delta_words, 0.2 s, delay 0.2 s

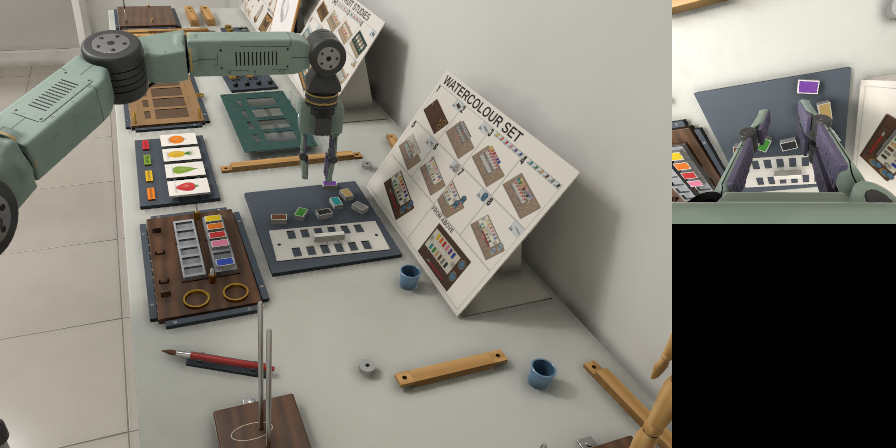R 2 594 1028, -1 100 -1, 99 1 14, 35. Base. Camera 667, 4 58 81, 100 -7 0

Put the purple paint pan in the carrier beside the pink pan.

R right 29 down 15 away 36 tipaway 1 cw 1 tipright 1 B500500500
